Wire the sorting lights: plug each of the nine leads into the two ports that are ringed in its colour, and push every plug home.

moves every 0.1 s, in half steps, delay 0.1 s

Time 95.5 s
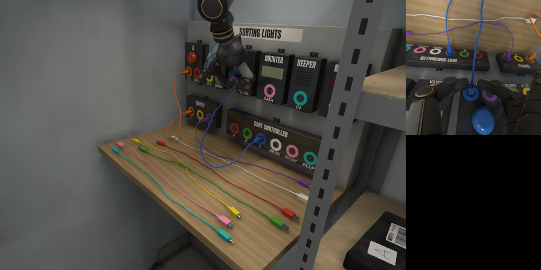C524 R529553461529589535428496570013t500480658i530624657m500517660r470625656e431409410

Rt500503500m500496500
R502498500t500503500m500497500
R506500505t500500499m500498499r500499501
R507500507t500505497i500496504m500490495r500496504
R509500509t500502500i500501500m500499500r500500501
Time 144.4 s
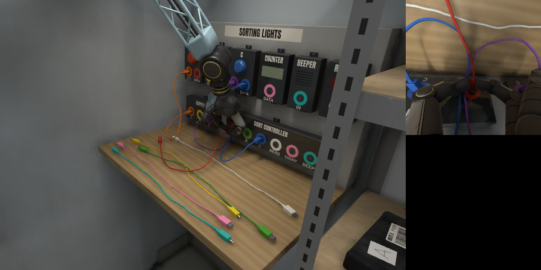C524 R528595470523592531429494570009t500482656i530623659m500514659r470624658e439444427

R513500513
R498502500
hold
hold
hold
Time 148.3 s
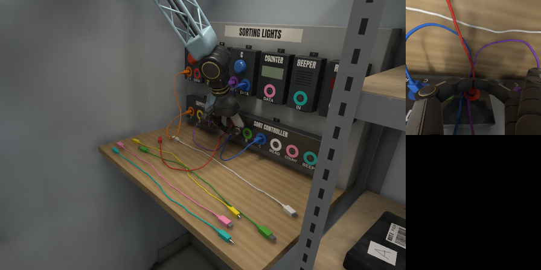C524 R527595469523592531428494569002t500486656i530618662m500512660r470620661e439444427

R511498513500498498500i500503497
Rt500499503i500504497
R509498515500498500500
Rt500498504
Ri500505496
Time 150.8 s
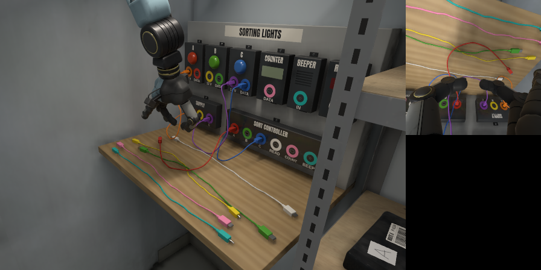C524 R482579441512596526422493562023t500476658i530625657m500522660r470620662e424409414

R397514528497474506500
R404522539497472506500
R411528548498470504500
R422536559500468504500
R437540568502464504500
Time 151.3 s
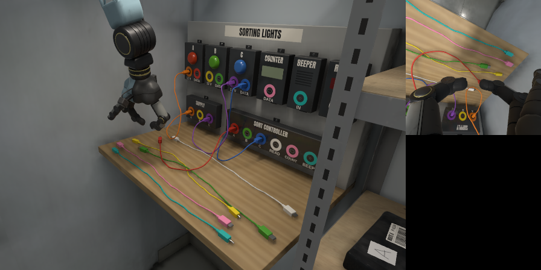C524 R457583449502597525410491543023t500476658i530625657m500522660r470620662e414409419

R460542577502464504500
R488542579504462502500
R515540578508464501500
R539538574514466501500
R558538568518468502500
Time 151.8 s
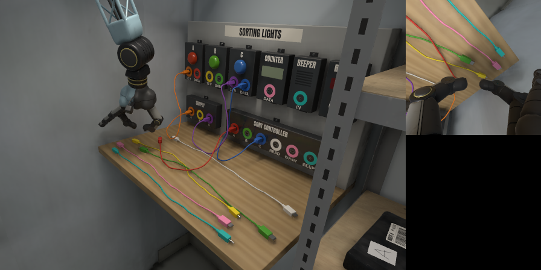C524 R449594468492596526401488512023t500476658i530625657m500522660r470620662e413422428

R570546561520468502500
R562548546516476500500
R542544526510488499500
R519530512506496501500
R508514503
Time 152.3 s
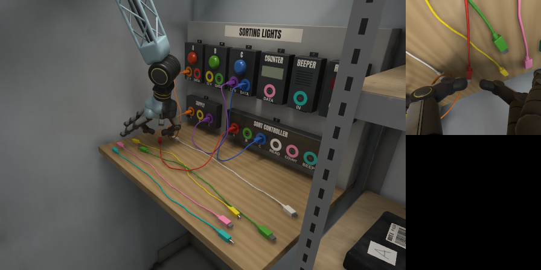C524 R462605482484593534402488487023t500476658i530625657m500522660r470620662e427438431

hold
hold
hold
hold
R500504496510504499500e521496488
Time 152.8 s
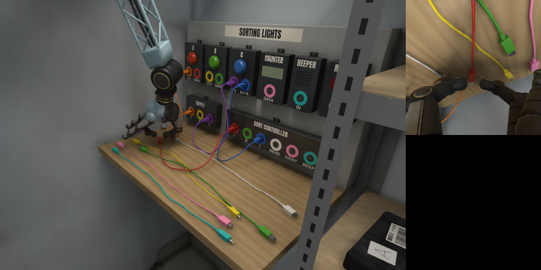C524 R463607482484592535402487487023t500476658i530625657m500522660r470620662e429440431

R499506494520508498500
R501508490526512497500
R503510490524510496500
R501514494516506498500
R500518498
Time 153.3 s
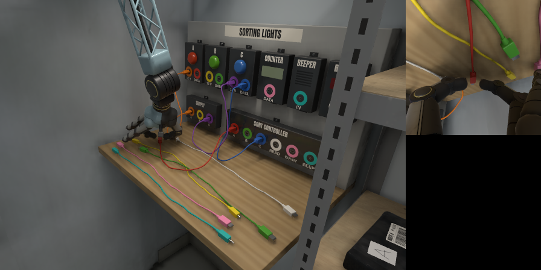C524 R463608481488586550401491492023t500476658i530625657m500522660r470620662e437440427

R500518500
R500516498
R500512498
Ri500497503
Ri500498502
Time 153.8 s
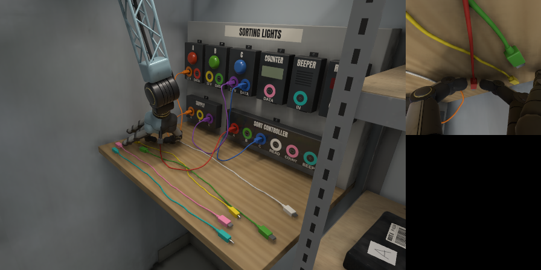C524 R464612481488585552401491493022t500476658i530626655m500522660r470620662e439444427

R498502500t500499500
Ri500498502
Ri500499501
hold
Rt500503501i500500499m500496500
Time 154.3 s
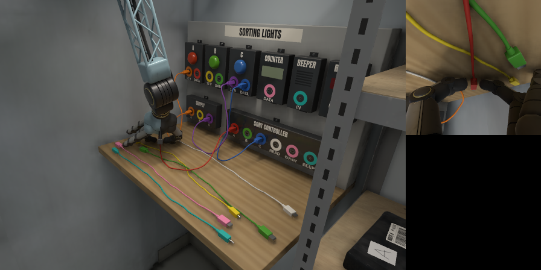C524 R463612481489584552401492492023t500476657i530624657m500522660r470620662e438444427

R500502500t500504501m500495500
Ri500501499m500495500
R498504500t500504500m500495500
Rt500503500m500495500
Rt500503500m500495500
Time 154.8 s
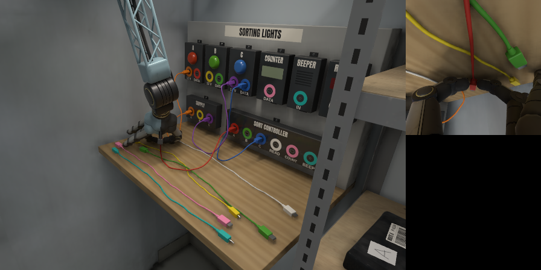C524 R464612481490584552401492492013t500480658i530625656m500516660r470620662e438444427

Rt500502499i500498501m500494497
Rt500510495i500493506m500481489r500502499
Rt500517490i500493506m500471480r500498502
Rt500519488i500492506m500469477r500494505
Rt500519489i500492506r500492506
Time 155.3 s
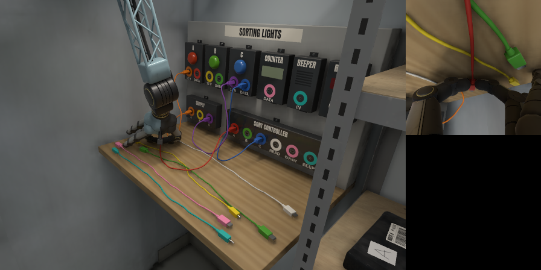C524 R463612481489585552401492492007t500482656i530623659m500513660r470619662e438444427

Rr500492506
Ri500492506r500494504
Rr500494504
hold
Ri500506495r500509493
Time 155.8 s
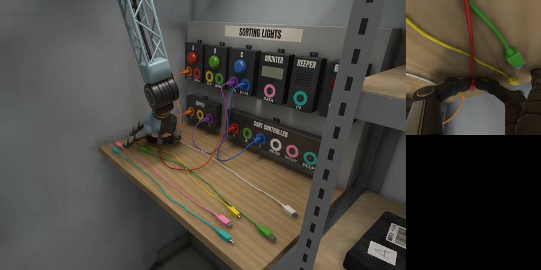C524 R463612481488585552401491492007t500483656i530621660m500513660r470608670e439444427

Ri500509492r500514490
Ri500510491r500514489
Ri500505495r500511490
Ri500500499
Ri500497503
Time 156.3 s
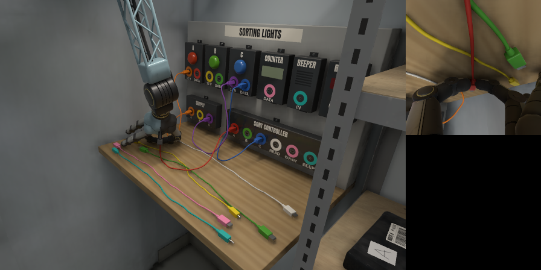C524 R463612481489585552401492492007t500483656i530630652m500513660r470623658e438444427

Ri500498502
hold
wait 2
R494480495500502502500
R487460487501504506500
R472444473502510516500
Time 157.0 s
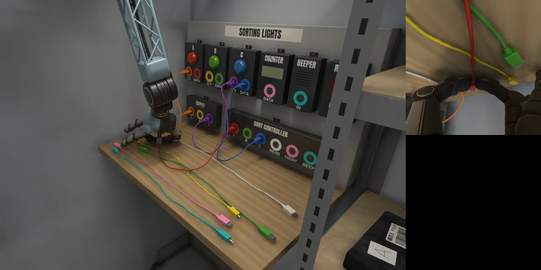C524 R463610481489584553401491493007t500483656i530627654m500513660r470626655e438443427

R458444458505516529500
R450450453507518535500
R448456455509518535500
R448460459511520535500
R451460465511520535500
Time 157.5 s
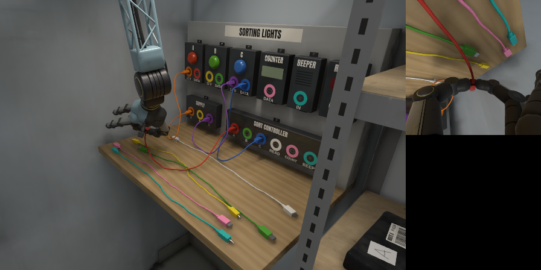C524 R451597471478577560405468507007t500483656i530627654m500513660r470626655e444432418

R458456474511520535500
R469450485511520535500
R478446498511520535500
R487442509511520533500
R500438520511518533500
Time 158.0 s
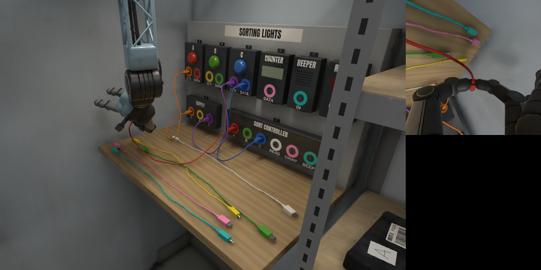C524 R443585467470563571421441519007t500483656i530627654m500513660r470626655e452427408

R507436529513518533500
R519438536513518533500
R524438543515520532500
R534440547515520532500
R541442550517520532500
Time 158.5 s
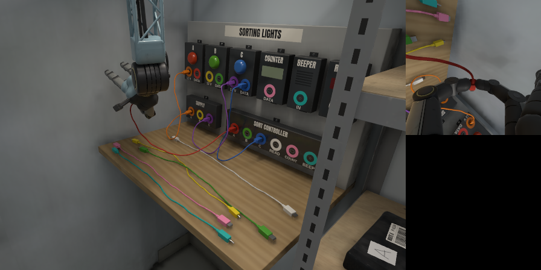C524 R446569476468546583445420523007t500483656i530627654m500513660r470626655e459423399

R553446553519518530500
R561452554521518530500
R569460557521518530500
R579466556521518530500
R589474557523516530500
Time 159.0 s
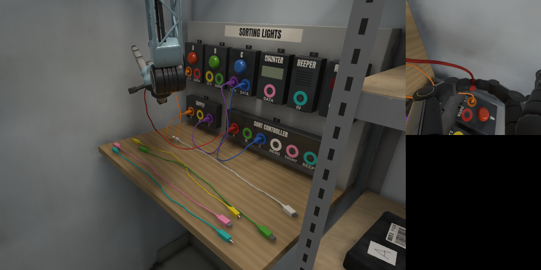C524 R461556490473523593472405516007t500483656i530627654m500513660r470626655e468428393

R593482557525514529500
R597492560526514527500
R593498559524514522500
R572502547519512516500
R547504533511508509500
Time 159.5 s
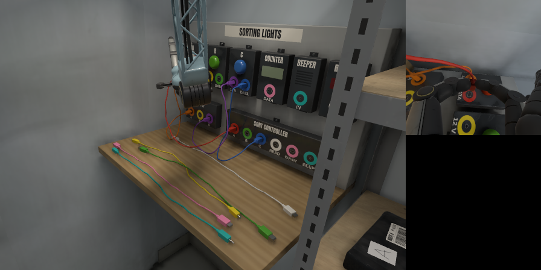C524 R484552505481499598496400498007t500483656i530627654m500513660r470626655e479447390

R523504516
R507502507
R498502500500502500500
R498500500
hold
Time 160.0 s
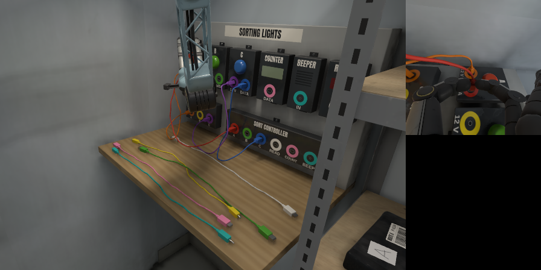C524 R489553508483495598498400494007t500483656i530627654m500513660r470626655e481453390

hold
hold
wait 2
R500502504
R499504510
R501504510
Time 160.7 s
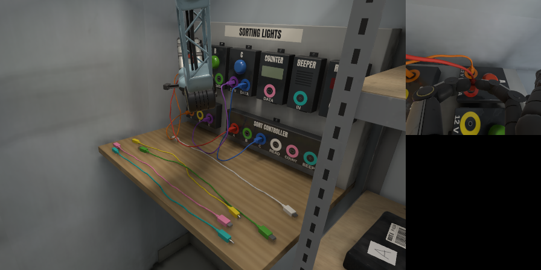C524 R489553509484495599498400494007t500483656i530627654m500513660r470626655e481454391

R503500508
R506498505
R508498505
R507500507
R507500509502500498500
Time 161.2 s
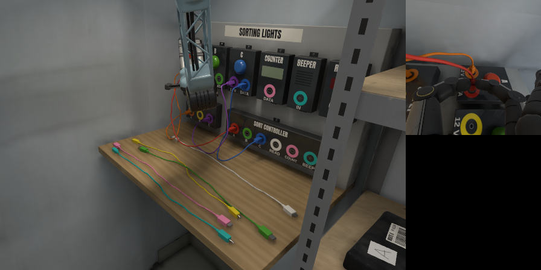C524 R490553510484495599498400494007t500483656i530627654m500513660r470626655e480455392

R507500507
R509500507504500496500
R511500509505500494500
R511500509
R511498509
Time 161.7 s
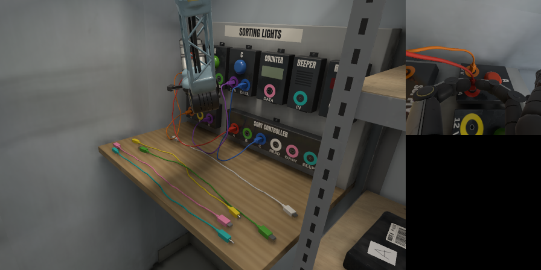C524 R491553512483493598495400492007t500483656i530627654m500513660r470626655e480457392

R515498512500500498500
R517498514
R500500500500500500500
hold
R498500500
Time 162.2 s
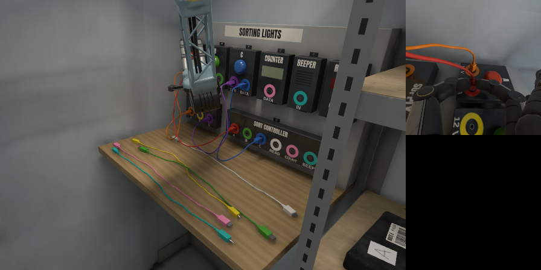C524 R492553512483493598495400492007t500483656i530627654m500513660r470626655e480458393

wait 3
R502498500t500510495m500481489
R502500500t500501499m500497499
Rt500499500m500500501
Rm500500499
R500500500t500499500m500500499
Rt500499500m500500499
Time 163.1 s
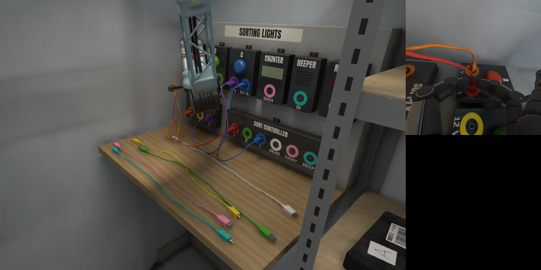C524 R492553512483493598495400492011t500481657i530627654m500515661r470626655e480458392

R493500493t500496500m500503500
R485498487t500495500
R482498482t500497500
R481498484t500499501i500499501m500502500r500499501
R489498491t500501501i500499502
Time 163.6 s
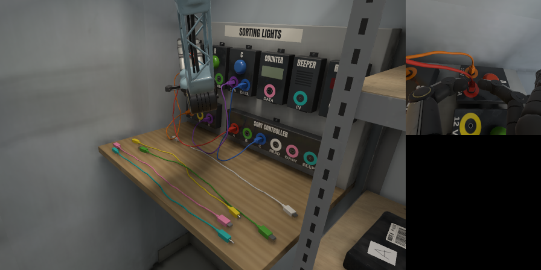C524 R489553510483493598495400492018t500477657i530627654m500518660r470626655e481456392

hold
Ri500499502r500499501
hold
hold
Rt500503500i500499501m500496499
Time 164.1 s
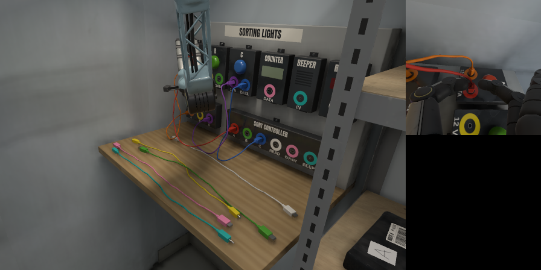C524 R488553509483493598495400492018t500478657i530625657m500520660r470625656e481455391

Rt500505500m500494499
Rm500495500
Rt500504500m500495500
Rt500503500m500497500
Rt500499500m500499500
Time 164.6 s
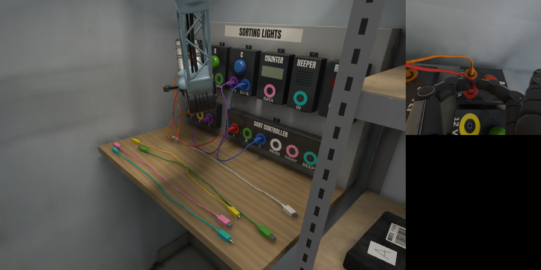C524 R488553509483493598495400492007t500483658i530625657m500513660r470625656e481455391

R504500502t500503498i500498501m500494497r500498502
R509502507t500501500i500500499m500499500r500500501
R511502509t500501500i500501499m500498500
R511502511t500504498i500497503m500494497r500495504
R513500511t500501501i500501500m500502501r500499500
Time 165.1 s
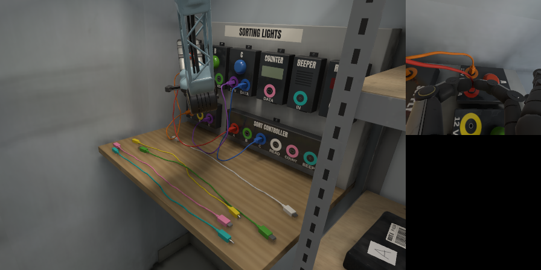C524 R490553510483493598495400492002t500485657i530625657m500510659r470625657e481456392

R515500513m500503502r500501499
R515498513t500501503
Rt500498503m500500501
Rt500500501i500499501m500495498r500498502
Rt500501499i500494505m500491495r500493506
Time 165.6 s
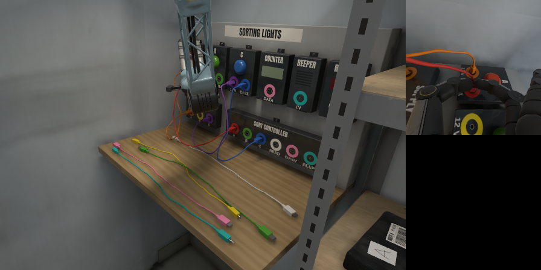C524 R490554511483493598495400492002t500487656i530624657m500513661r470625657e480457392

Ri500492507m500492496r500493506
Rt500501500i500493506m500494497r500493506
R508500503t500501501i500497503m500495498r500497503
R502500500t500497502i500502498m500501499r500502498
R500502498500500500500t500493502i500505496m500506500r500507494
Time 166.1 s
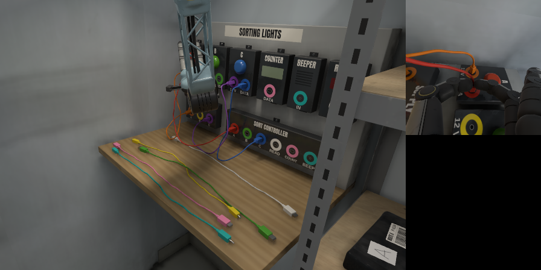C524 R490553511483493598495400492001t500486656i530616664m500511660r470617664e480457392

Rm500507500r500509492
R497500490498502498500t500492502m500507501
R488494475496504496500t500496501i500505496m500503500r500504496
R470490459489510491500i500504496m500501500r500503497
R449490451483518488500
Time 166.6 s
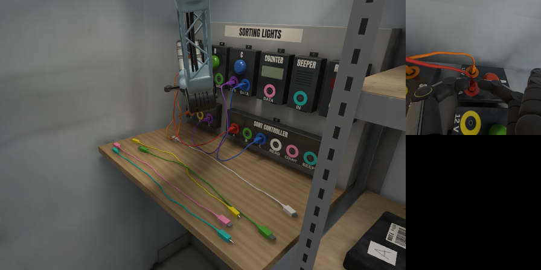C524 R489553508485495599493400494017t500479658i530622659m500519660r470622659e481454391

R427494447477524486500r500504496
R417500446475524486500
R414504449473524485500
R414508451473526485500r500503497
R416512450471526487500t500501500
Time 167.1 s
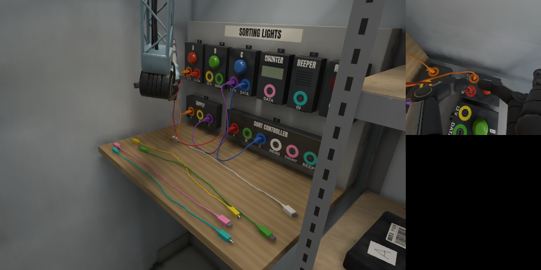C524 R471553494506516599482403517017t500478658i530624657m500519660r470622659e472434391

R419514448471526489500r500503497
R427518449471526493500r500503497
R435522449471526493500
R445524446470526495500
R453526443470526495500r500503497
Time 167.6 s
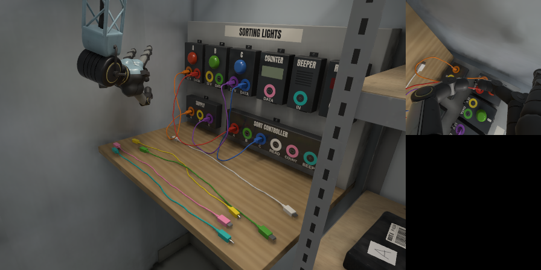C524 R453558481529538588482412544016t500479658i530624657m500519660r470621661e455420400

R463526442470526497500
R469530445468526499500
R477530446470526501500r500503497
R483532446470526501500
R489532447470526503500r500503497
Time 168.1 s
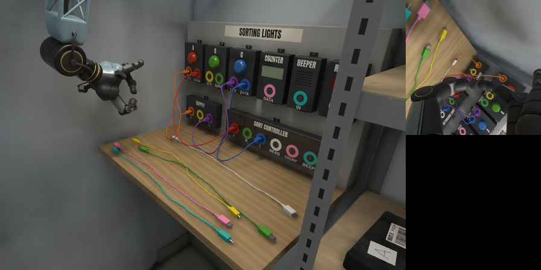C524 R445566466546558568493427568016t500479658i530624657m500519660r470619662e440413408

R491532449469528505500r500503497
R495530449469528507500r500503497
R499530452469528507500r500503497
R502528454471526509500
R502528458473526511500r500505496
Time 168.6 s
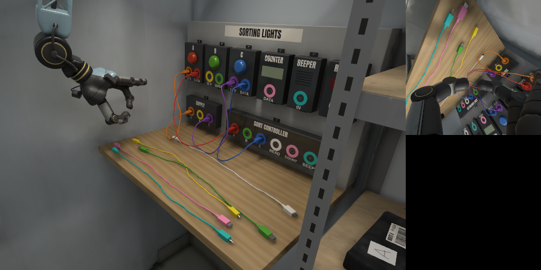C524 R444574452554574539513446583016t500479658i530624657m500519660r470616664e429410412

R502526462473528511500r500506495
R501524464473528513500r500505496e477494508
R501520470473528513500r500505496e483496504
R501518474474526516500r500505496e490498503
R498516478474526518500r500505496e500504502
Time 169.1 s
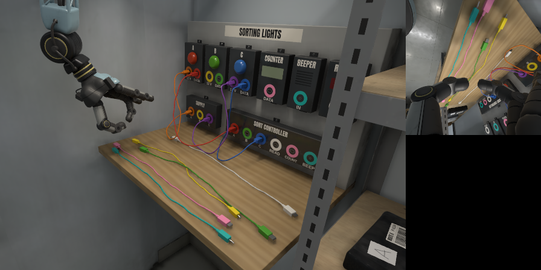C524 R444580441551586508538469587016t500479658i530624657m500519660r470621661e423408414

R500516484476526518500
R503518490476526518500
R505520494478526520500
R508524501478526520500r500502498
R514530505480526520500
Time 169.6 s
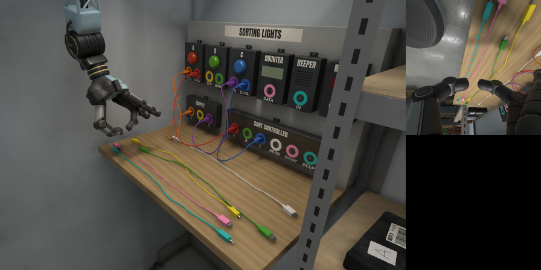C524 R443584437535592481560494580016t500479658i530624657m500519660r470623659e429411414

R522544518480526522500
R531558529482526524500r500503497
R535558532486520519500
R532548525493510509500
R517528516e511534511
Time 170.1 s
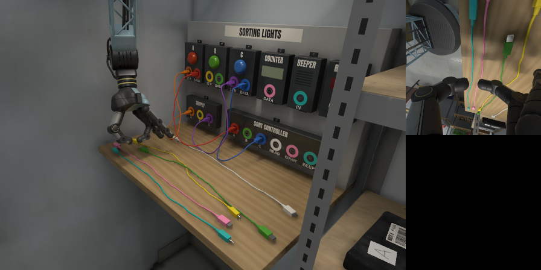C524 R449597442513591461573517566016t500479658i530624657m500519660r470623659e450431413

hold
hold
hold
hold
R502500502
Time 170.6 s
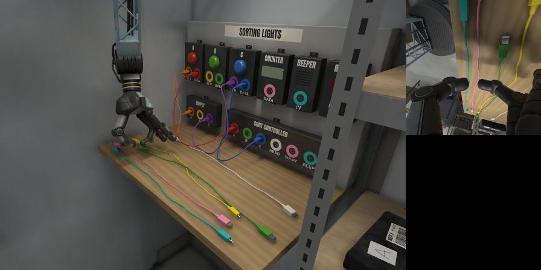C524 R451599444513591461574517566016t500479658i530624657m500519660r470622659e452436414

R517508512500502500500
R532516523
R545518535
R548514541
R548508541e512530503
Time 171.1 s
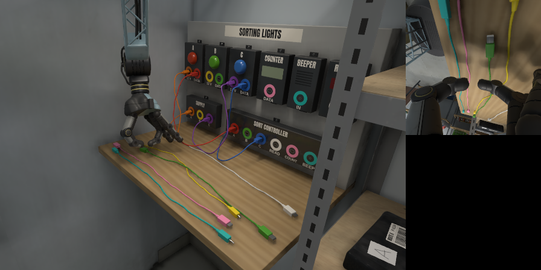C524 R457602449512591461574518565016t500479658i530624657m500519660r470622659e454440414

R546508539e508528505
R539508534e505526507
R530510525e506522505
R519516514
R507518507
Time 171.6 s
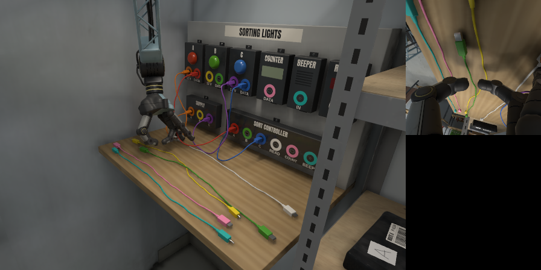C524 R467604457512591461574518565016t500479658i530624657m500519660r470622659e457448415

R492514495
R481504484
R468500473
R461500464
R459500464i500498502e488478501
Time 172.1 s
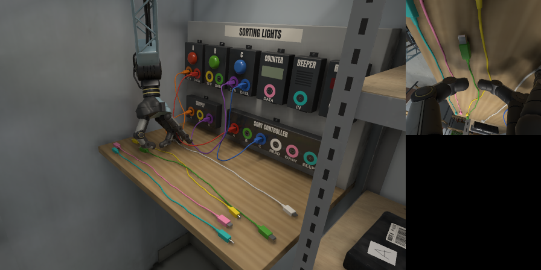C524 R463607454513591462574517565016t500479658i530626656m500519660r470622659e457448416

R461500464e488480503
R465500468e490486503
R472498473i500498502e492484499
R485486487r500504497
R492470497i500498502r500502498
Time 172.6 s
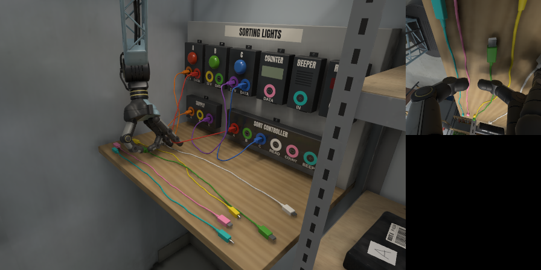C524 R455606447513592462574516565016t500479658i530625657m500519660r470626655e454443416

R494460497i500501500r500498501
R495460493r500497502
R495472493r500497502
Rr500498502
hold
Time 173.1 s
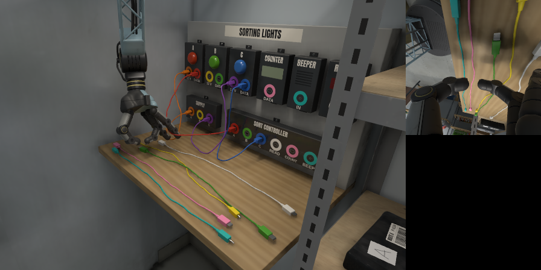C524 R454598446513591462574517565016t500479658i530624658m500519660r470625656e453436413

hold
hold
hold
hold
hold
R507484507
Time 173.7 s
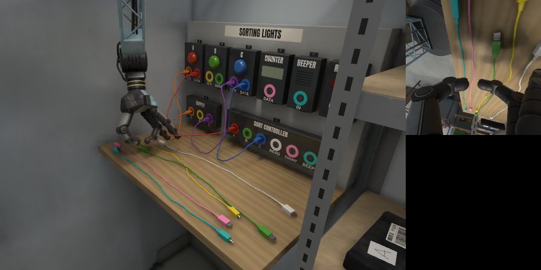C524 R454598446513591461574517565016t500479658i530623658m500519660r470624657e453436413

R515468512
R519452514e500470484
R515446512r500501500e496466483
R506444505e494462481
R493450493e492460481
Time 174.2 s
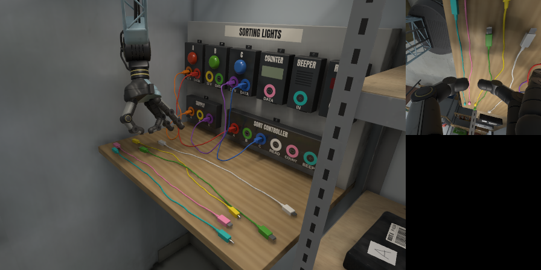C524 R457588448513591461574517565016t500479658i530623658m500519660r470625657e453431410

R476460474e488458483
R460470458e483458484
R449480441e482458482
R448488435e481462484
R466494453e489476491
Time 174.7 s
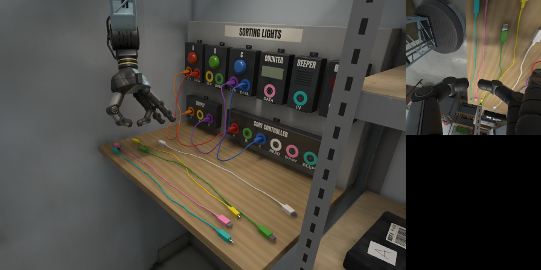C524 R448580439513591462574517565016t500479658i530623658m500519660r470625657e450420405

R488496481e496490496
R500500498498500502500
hold
hold
hold
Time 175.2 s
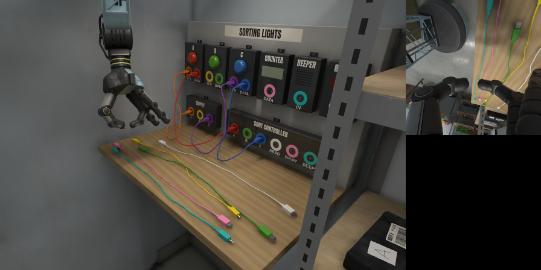C524 R446579435513591461574518565016t500479658i530623658m500519660r470625657e448417404

hold
hold
hold
hold
hold
